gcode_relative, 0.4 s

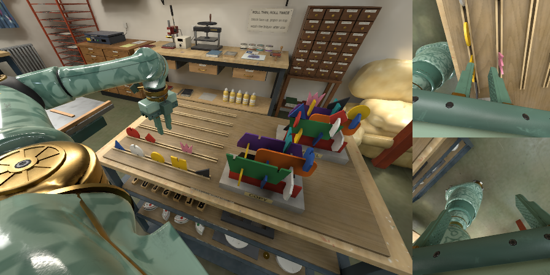R 354 -289 293, 0 0 -100, 0 -100 0, 110. L 321 482 180, 1 0 -100, 99 11 1, 26. Base. Head 46 41. Camera 118 61 522, 52 54 -66, 72 -69 0

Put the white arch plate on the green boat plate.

T1 G91 G1 X-0.2 Y0.3 Z0.1
T2 G91 G1 X-61.0 Y79.5 Z-27.1 A0.0 B0.1 C15.4 S25.7
